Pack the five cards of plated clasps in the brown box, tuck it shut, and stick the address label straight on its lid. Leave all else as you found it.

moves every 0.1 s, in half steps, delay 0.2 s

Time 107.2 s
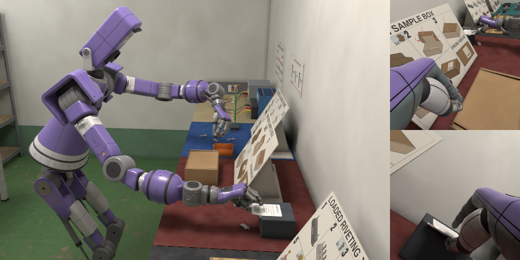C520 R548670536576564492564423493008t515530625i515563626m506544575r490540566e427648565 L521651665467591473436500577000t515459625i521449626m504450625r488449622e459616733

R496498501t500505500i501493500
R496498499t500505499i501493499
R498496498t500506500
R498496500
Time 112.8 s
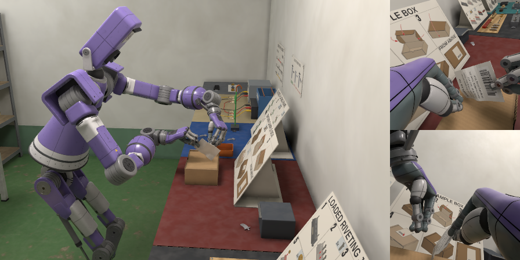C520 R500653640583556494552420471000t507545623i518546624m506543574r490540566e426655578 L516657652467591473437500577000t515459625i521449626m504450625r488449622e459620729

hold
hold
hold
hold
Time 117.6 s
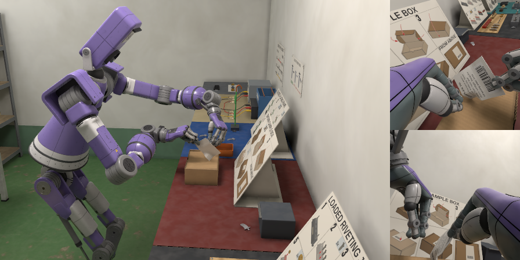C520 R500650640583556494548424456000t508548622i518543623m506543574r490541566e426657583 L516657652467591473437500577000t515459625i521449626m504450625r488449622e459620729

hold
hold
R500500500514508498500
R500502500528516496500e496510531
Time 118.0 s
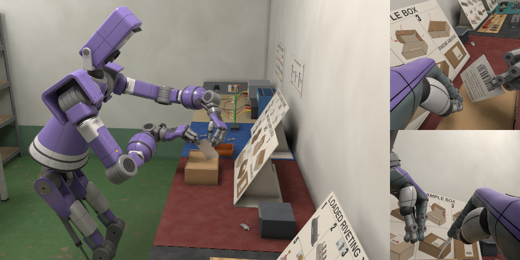C520 R500650640583556494547425454000t508547622i518543623m506543574r490541566e426657584 L516657652467591473437500577000t515459625i521449626m504450625r488449622e459620729

R500502502534520495500
R500502502532522495500 L500498500
R498504500532522495500
R498504500531520493500
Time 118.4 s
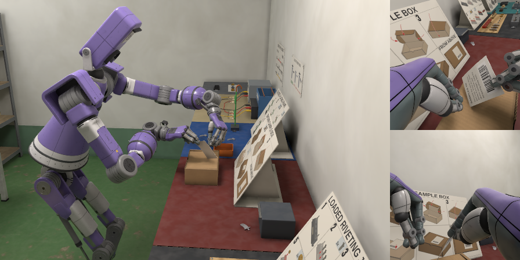C520 R500651641584554495539435435000t508547622i518544623m506543574r490541566e424660592 L516657652467591473437500577000t515459625i521449626m504450625r488449622e459620729

R500504502533520493500e496506539
R500502502532522495500
R500502500532520495500
R500502502532520495500
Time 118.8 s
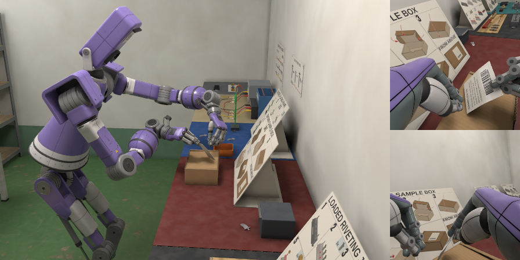C520 R500651641585552494522454414000t508547623i518545623m506543574r490541566e423662601 L516657652467591473437500577000t515459625i521449626m504450625r488449622e459620729

R500502502532520495500e510492527
R500502502532520495500e526482514
R500502500532522495500e526482512
R500502500532522495500
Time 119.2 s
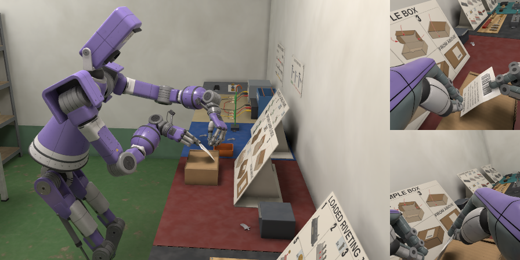C520 R500652641587549494507476403000t508546623i518545624m506543574r490541566e425660607 L516657652467591473437500577000t515459625i521449626m504450625r488449622e459620729

R500502502532520495500t507503500i500497499m500500499r500500499
R498502502532520495500m500500497r500500497
R498502502530520496500
R500502502526516496500m500500497r500500497e484502533
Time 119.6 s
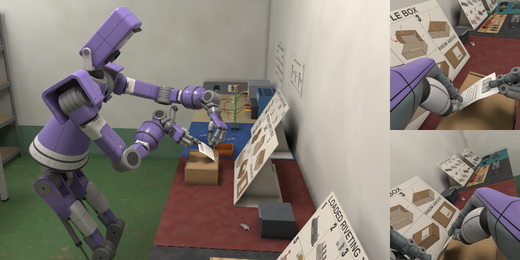C520 R500652641587548492493497400000t508546623i518545624m506543574r490541566e425659613 L516657652467591473437500577000t515459625i521449626m504450625r488449622e459620729

R500502500516510498500t508498501i499506502
Rm500500501r500500501
R500500500
Rt508504500i500497499
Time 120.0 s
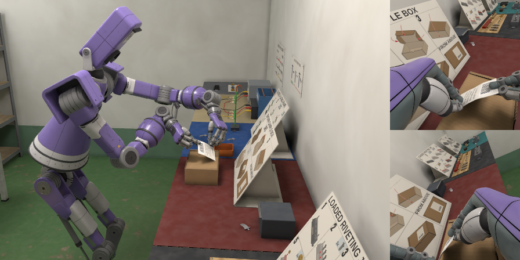C520 R500652641588547491483512402000t507545623i518545624m506543571r490541563e423659618 L516657652467591473437500577000t515459625i521449626m504450625r488449622e459620729

Rm500500498r500500498
Rm500500497r500500497
Rm500500497
Rt508498501i499506502m500500498
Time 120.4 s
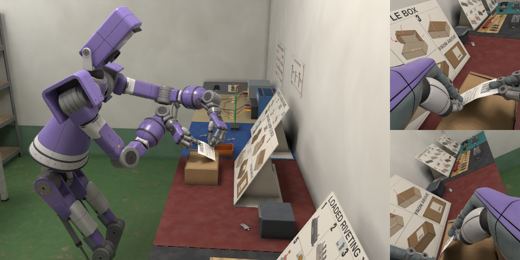C520 R500652641588547491483512402000t507545623i518545623m506544571r490541563e423659618 L516657652467591473437500577000t515459625i521449626m504450625r488449622e459620729

R500500500492494499500m500500501r500500501
R500500500480486501500m500500503r500500503e508502475
R500498500472482504500t508505500i500497499m500500501r500500501
R502498500468482505500m500500498r500501499e519496461
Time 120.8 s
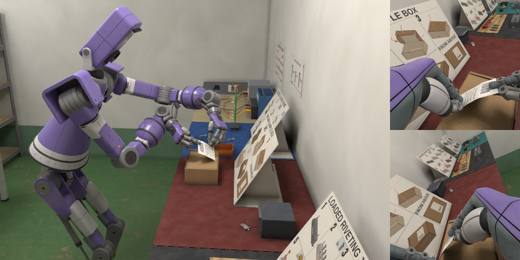C520 R500652642588547492488505401000t507545623i518545624m506543570r490541562e423660615 L515657652467591473437500577000t515459625i521449626m504450625r488449622e459620729

R502500500468482503500
R502500498470480504500m500500497r500500497e514494460
R500500500470480504500
R500500500470480504500t508498501i499506502m500500501r500500501e492506475
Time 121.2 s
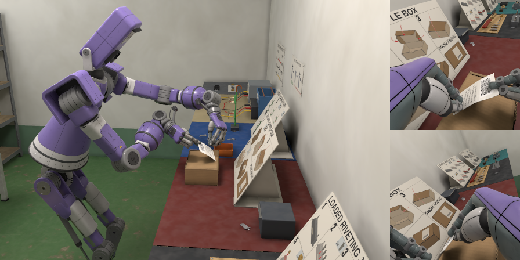C520 R501652641588548493502482402000t507546623i518545624m506544569r490541561e427659607 L516657652467591473437500577000t515459625i521449626m504450625r488449622e459620729

R500500500470482504500m500500503r500500503e481514482
R500500500470482502500m500500504r500500504e481514481
R500500500480486501500t509505499i501496498m500500501r500500501 L500500500
R500500500m500500498r500500498
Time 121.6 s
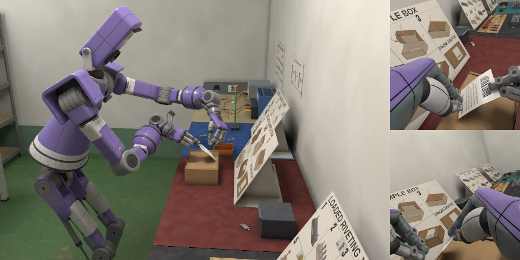C520 R501652642587549494516460410000t507545623i518545624m506544571r490541563e424661602 L515657652467591473437500577000t515459625i521449626m504450625r488449622e459620729

R502498500498498500500
Ri500497499m500500497r500500497
R500500500t508504499i499500500m500500497r500501498
hold
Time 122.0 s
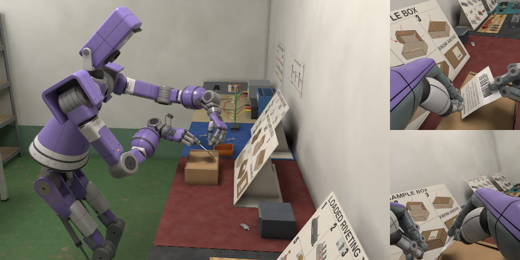C520 R501652641587549495519457412000t507546623i518544623m506544569r490541561e424661601 L516657652467591473437500577000t515459625i521449626m504450625r488449622e459620729

R500500500502502500500t508502500i499501501m501500500e491504509
R500500500512508498500t508503500i500501500m500500501e484510527
R498500500524514497500
R498502500528518496500t508505500i500497499r500499501e502496528
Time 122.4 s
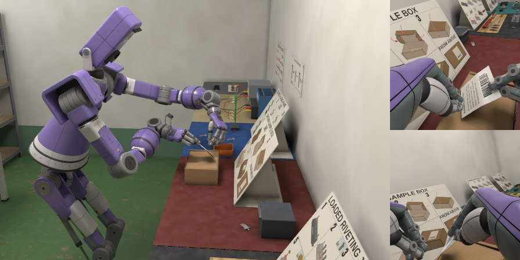C520 R501652642587549495517460410000t507546623i518545623m507544567r490542559e422662603 L516657652467591473437500577000t515459625i521449626m504450625r488449622e459620729

R500500500528518496500t508498501i499506502m500500503r500499503e517488518
R500500500528518496500m500500504r500499504e520486515
R498502500526518498500e516488514
R498500500526516498500t508505500i500497499r500500502
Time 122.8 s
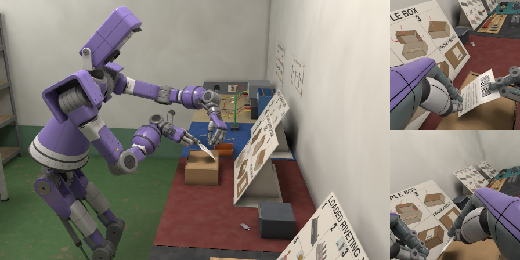C520 R501652641588547493503480402000t507545623i518545623m506544570r490541562e424660608 L516657652467591473437500577000t515459625i521449626m504450625r488449622e459620729

R498500500528516496500m500500498r500500499
R498502500528518496500m500500497r500500497
R500500500524516499500
R500500500514508500500t508498501i499506502m500500498r500501498
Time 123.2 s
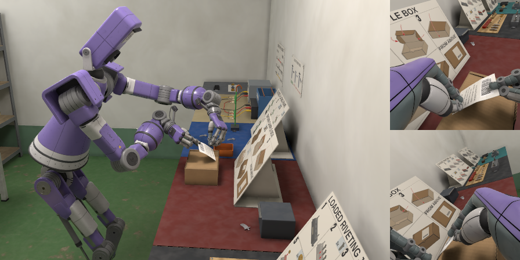C520 R500652641588547492493497400000t507545623i518544623m506544571r490541563e424659613 L516657652467591473437500577000t515459625i521449626m504450625r488449622e459620729

Rm500500501r500500501
Rm500499503r500500503
Rt508505500i500497499m500500501r500500502
Rm500500499r500500499
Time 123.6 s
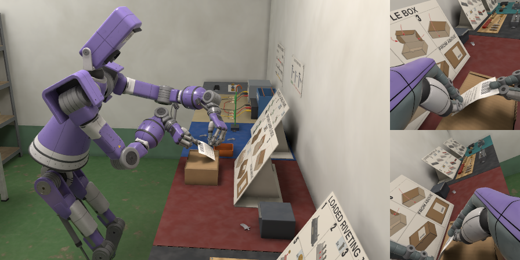C520 R500652641588547491487506401000t507545623i518545624m506544569r490541561e424659615 L516657652467591473437500577000t515459625i521449626m504450625r488449622e459620729

hold
Rt509505499m500500497r500500497
hold
hold
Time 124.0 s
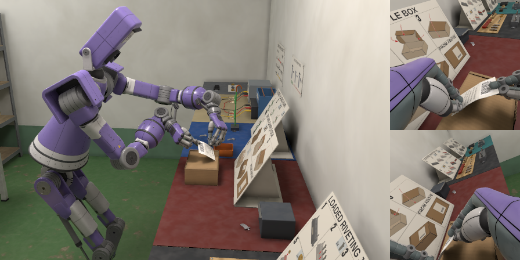C520 R500652641588547492487506401000t507545624i518545624m506544569r490541561e424659615 L516657652467591473437500577000t515459625i521449626m504450625r488449622e459620729

hold
hold
hold
hold
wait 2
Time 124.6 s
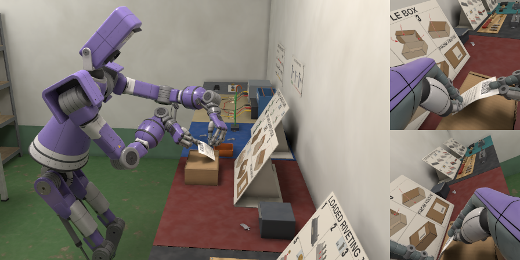C520 R500652641588547491487506401000t507545623i518544623m506544567r490541560e424659615 L516657652467591473437500577000t515459625i521449626m504450625r488449622e459620729

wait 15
R501494506488506502500e494498527
R500490514474512504500e491494550
R500492516468512505500e493488551
R500494512468512505500e496488541
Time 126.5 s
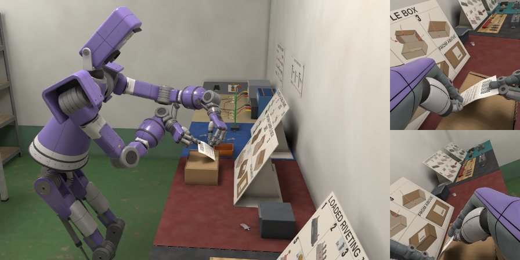C520 R500651643586547481482494402000t507545623i518544623m506544567r490541560e423659621 L515657652467591473437500577000t515459625i521449626m504450625r488449622e459620729

R501496510466512505500e498486539
R501498510468512505500e499486535
R501498508478510503500e500488526
R499500504490504501500e498496512
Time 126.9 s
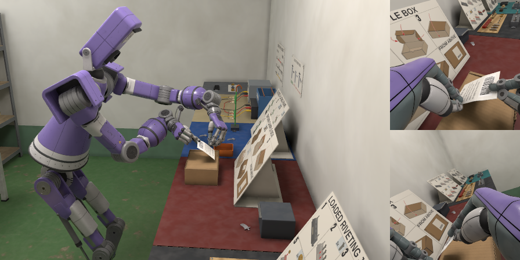C520 R500650644582544465475473407000t507545623i518544623m506544567r490541560e422656629 L516657652467591473437500577000t515459625i521449626m504450625r488449622e459620729

R500500500
hold
hold
hold
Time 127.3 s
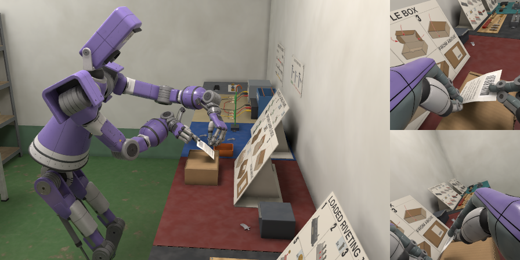C520 R500650644581543461473468409000t507545623i518544623m506544567r490541560e422655631 L516657652467591473437500577000t515459625i521449626m504450625r488449622e459620729

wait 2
R498500498 L500500498 B500502499
R497500496 L498500498500498500500 B500504498
R499500496 L498500498 B500505496
R499500496500498500500 L498500498500498500500 B501506496
R497500494 L497500492500498500500 B501508495
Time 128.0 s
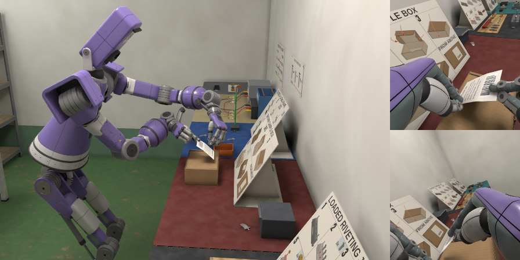C520 R500650644581543461473469409000t507545623i518544623m506544567r490541560e422656631 L515657652467591473436500577000t515459625i521449626m504450625r488449622e459620730

R497502492500498500500 L497502492500498500500 B501510494
R497500492498496500500 L497500494500498500500 B501511493
R496500490 L497498494500496500500 B501512492
R496500490500498500500 L497500492 B501512492
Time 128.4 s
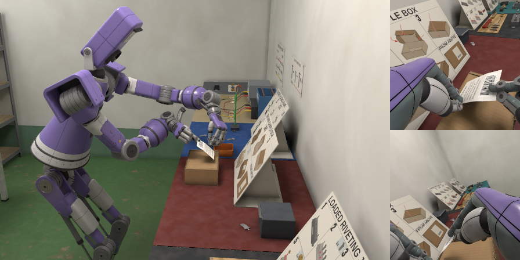C520 R500650644581543461473469409000t507545623i518544623m506544567r490541560e421657632 L515657652467591473437500577000t515459625i521449626m504450625r488449622e462621733

R496500489500496500500 L494500491500496500500 B501513491
R496500489500496500500 L494500491500496500500 B501515491
R496500489500496500500 L494500491500496500500 B501515490
R496500489500496500500 L494500491500496500500 B501515490
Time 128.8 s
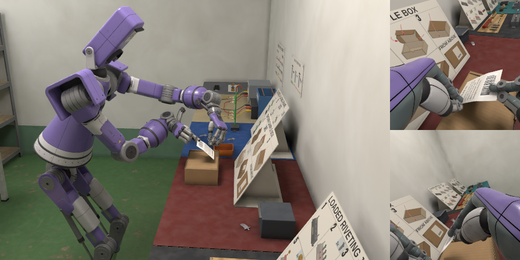C520 R500650644581543461473468409000t507545623i518544623m506544567r490541560e421659633 L515657652467591473436500577000t515459625i521449626m504450625r488449622e465621736

R494500483500496500500 L493500487500496500500 B501516490
R495500485500496498500 L494500489500496500500 B502517490
R495500489500496498500 L494500491500496500500 B502517489
R497500486500496500500 L496500491500496500500 B502517489
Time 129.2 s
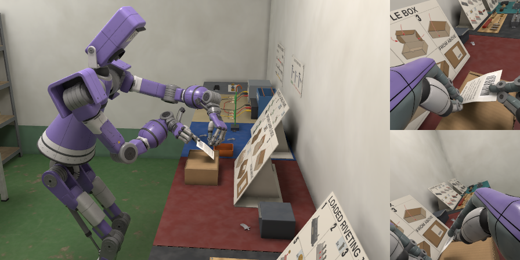C520 R500650645582543461474468409000t507545623i518544623m506544567r490541560e419661635 L515657652467591473436500577000t515459625i521449626m504450625r488449622e468621740

R496500484500496500500 L495500487500496500500 B501517489
R495500487500496500500 L493500489500496500500 B501516490
R495500487500496500500 L493500489500496500500 B501516490
R497500488 L496500491500496500500 B501515490
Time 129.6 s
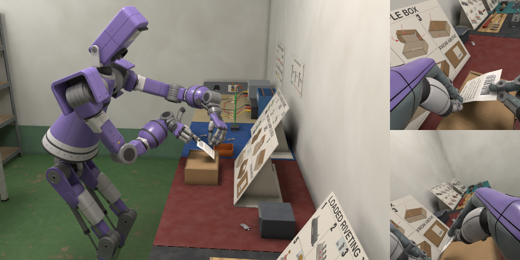C520 R500650645582543461474468409000t507545623i518544623m506544567r490541560e418663637 L515657652467591474437499577000t515459625i521449626m504450625r488449622e473621744

R497502488500496500500 L495500489500496500500 B501514490
R495500489 L495500491500496500500 B501513491
R494500487500498500500 L495500491499496498500 B501513492
R497500490500498500500 L496500493 B501511493
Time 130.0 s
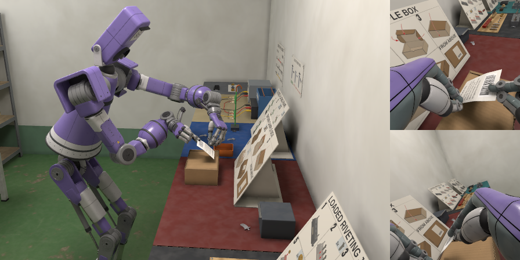C520 R500650645581543461473468409000t507545623i518544623m506544567r490541560e417664639 L515657652467591474437499577000t515459625i521449626m504450625r488449622e477622747

R498500492500496500500 L496500495500498500500 B501510494
R498500492 L496500493500498500500 B501509494
R498500492 L496500493500498500500 B501508495
R498500494 L497500497 B501506496
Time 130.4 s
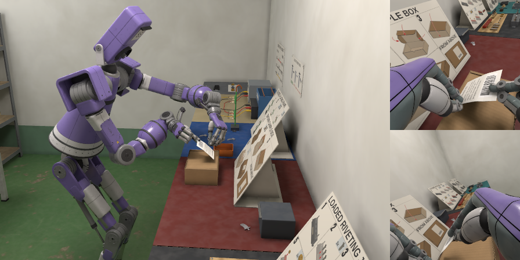C520 R500650645582543461473468409000t507545623i518544623m506544567r490541560e416665640 L516657653468591473437500577000t515459625i521449626m504450625r488449622e479622749

R499500496500498500500 L499500498500498500500 B500505497
hold
R497500499
L499500498
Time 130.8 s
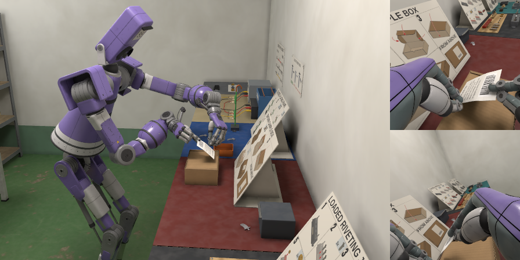C520 R500650645581543461473468409000t507545623i518544623m506544567r490541560e416666641 L516657653468591473436500577000t515459625i521449626m504450625r488449622e481622750

hold
hold
hold
hold
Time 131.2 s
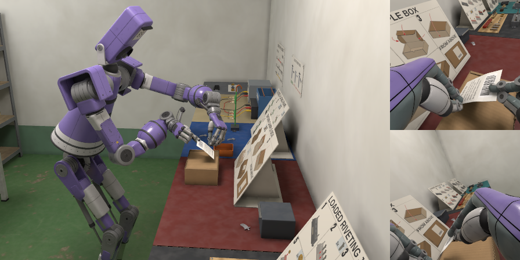C520 R500650645582543461473468409000t507545623i518544623m506544567r490541560e416666641 L516657652468591473436500577000t515459625i521449626m504450625r488449622e481622750

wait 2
R500518500494502502500e505498488 L497504490
R499534498488504502500e511496475 L493508479
R496540495486504502500e508498474 L490512470
R492538496490502501500e492504490 L489512468
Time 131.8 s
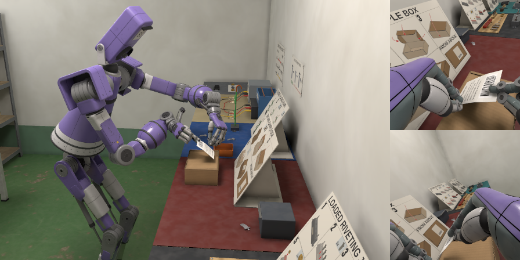C520 R500654645581542458472464411000t507545623i518544623m506544567r490541560e417665638 L515658650468591473436500577000t515459625i521449626m504450625r488449622e481622748

R488536502 L488512468
R486534502 L488514468
R488530502501500502500 L489514468
R492526501e480508509 L489514468
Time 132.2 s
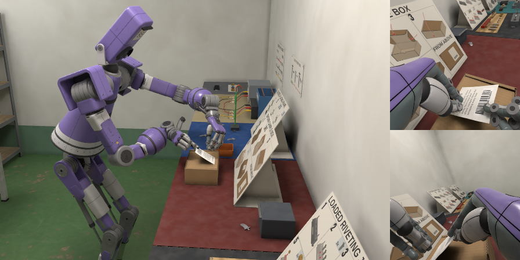C520 R498661645580540456472460413000t507545623i518544623m506544567r490541560e414666637 L512660644468591473436500577000t515459625i521449626m504450625r488449622e481624743

R494522500 L491512473
R492520501 L490508476
R496512501 L496504487
hold
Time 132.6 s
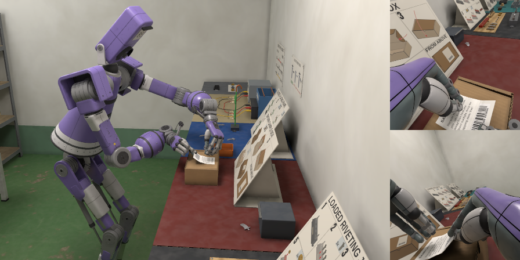C520 R496666645580541456472460413000t507545623i518544623m506544567r490541560e411668638 L510663638467591473436500577000t515459625i521449626m504450625r488449622e481626738

hold
Rm500500502r500500502
Rm500500501r500500501
hold
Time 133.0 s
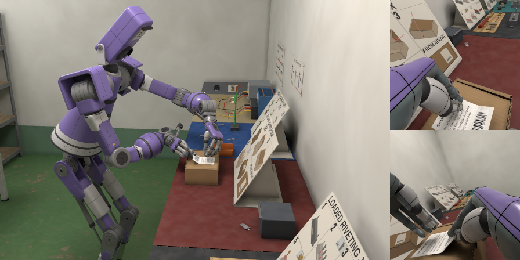C520 R496667645580541456472460413000t507545623i518544623m506544567r490541560e411668638 L510663637468591473436500577000t515459625i521449626m504450625r488449622e481626738

Rm500500498r500501498
hold
L498508501
L496518499
L496522501
L496520501
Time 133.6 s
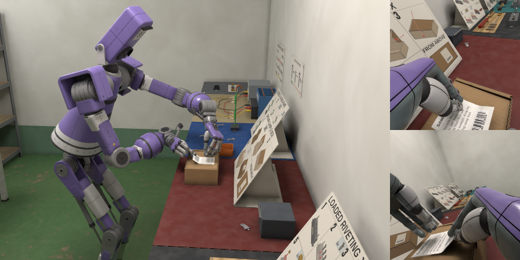C520 R496667645580541456472460413000t507545623i518544623m506544567r490542559e411668638 L510664637468591473436500577000t515459625i521449626m504450625r488449622e481627738

L494518502
L492512501
Rt508498501i499506502m500500501r500499501 L486512502
Rm500500504r500499504 L480512502
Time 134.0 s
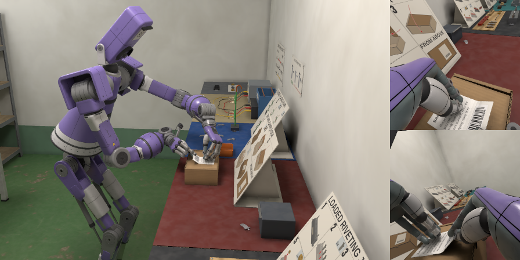C520 R496667645580541456472460413000t507545623i518544623m506544567r490542559e411668638 L509668637468591473436501577000t515459625i521449626m504450625r488450621e480628738

Rt508505499i500497499m500500505r500499505 L478510503
Rm500500502r500500501 L478510503
Rm500500498r500500498 L482510502
hold
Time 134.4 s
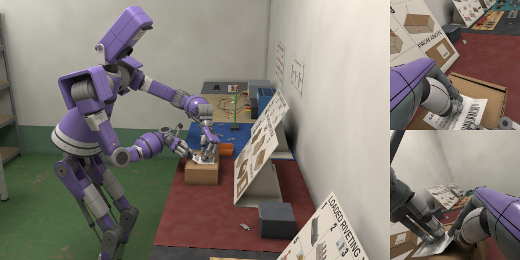C520 R496667645580541456472460413000t507545623i518544623m506544571r490541563e411668638 L506668637469591473436501577000t515459625i521449626m504450625r488451620e480629740

L492510501
Rt508499501i499507502
Rm500500502r500500502
Rm500500503r500500503
